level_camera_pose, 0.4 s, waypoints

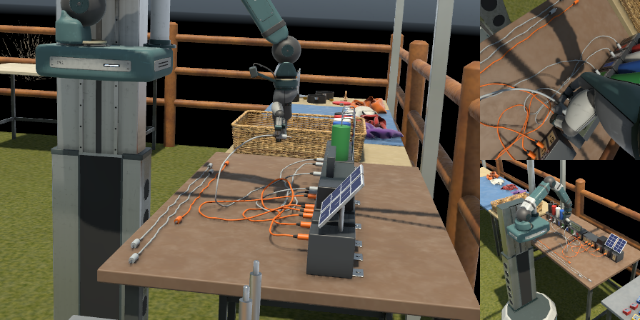R 117 325 1810, -3 80 -60, 11 60 79, 1, tips 18 35 105, 19 57 107, 7 45 62. Base. Camera 498, 1 21 98, 100 -4 0
R529581702497580440511560579001t500500500i500500500m500500500 B500500500

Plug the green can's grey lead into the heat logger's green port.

R529581702497580440511560580001t501508497i502490494 B430500500
